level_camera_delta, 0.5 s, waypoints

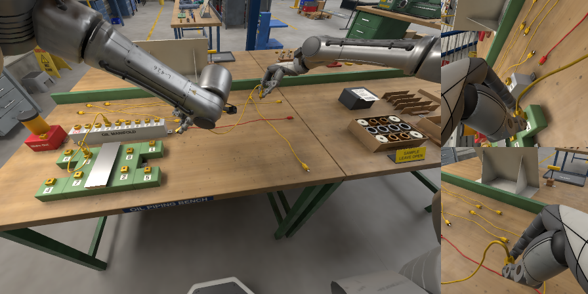R 169 349 640, -48 85 -20, -38 0 93, 2, tips 16 37 135, 17 62 136, 7 49 68, -11 47 60. L -135 382 460, -49 86 -18, 31 -2 -95, 1, tips 16 -38 134, 17 -61 137, 7 -49 68, -11 -47 60. Base. Head -9 46. Camera 539, 0 72 69, 100 0 0

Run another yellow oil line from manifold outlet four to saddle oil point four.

R466472509500516500498t501519493i503481492m500500500r499500499 L495419499512502460499t505462481i508540478m500500500r500501500 B499499500
